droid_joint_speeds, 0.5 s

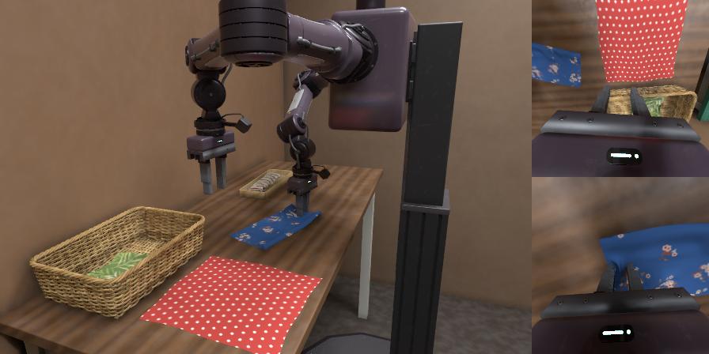R joints 71 30 -118 118 -63 -32 9, 257 -97 13, 0 0 -100, 26 97 0, 23. L joints 130 81 -132 132 -84 3 -51, 331 321 222, 0 0 -100, 17 99 0, 36. Torso joints 783. Base. Camera -113 1038 489, 39 -88 -29, -92 -40 -3

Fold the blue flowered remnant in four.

[-0.01, -0.03, 0.02, -0.02, -0.01, 0.01, 0.02, 0.90, 0.00, 0.00, 0.00, 0.00, 0.00, 0.00, 0.00, 0.67, 0.000, 0.000, 0.000, 0.000]
